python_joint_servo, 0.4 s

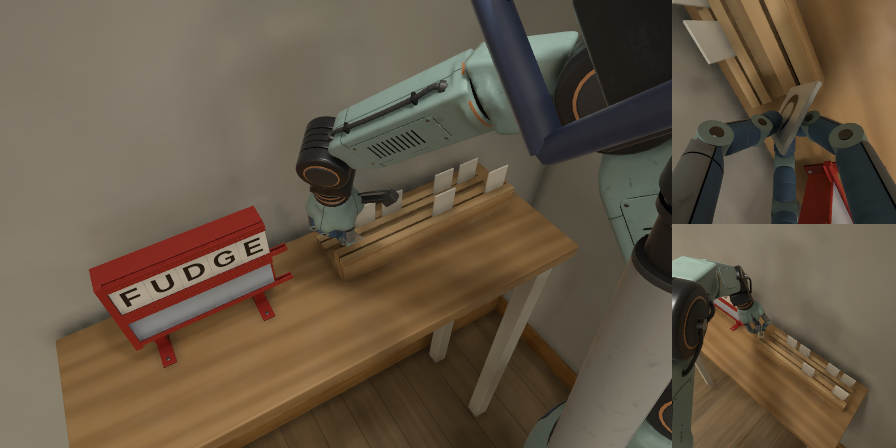R joints -46 21 100 -28 49 -74, 409 323 131, 29 -10 -95, -69 67 -28, 0, tips 0 -10 146, 5 4 145, -6 4 145. Torso joints 283. Base. Camera -154 444 765, 67 -14 -73, -25 -97 -5
arm.servo_j([-0.797, 0.371, 1.747, -0.497, 0.854, -1.286])
arm.gripper.move(0.000)
arm.move_thumb(0.000, -0.010, 0.146)
arm.move_index(0.005, 0.004, 0.145)
arm.move_middle(-0.006, 0.004, 0.145)
torso.move(0.283)
base.move(0.000, 0.000, 0.000)

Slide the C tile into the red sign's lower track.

arm.servo_j([-0.750, 0.322, 1.827, -0.370, 0.658, -0.801])
arm.gripper.move(0.002)
arm.move_thumb(0.000, 0.006, 0.138)
arm.move_index(-0.008, -0.009, 0.134)
arm.move_middle(0.007, -0.006, 0.135)
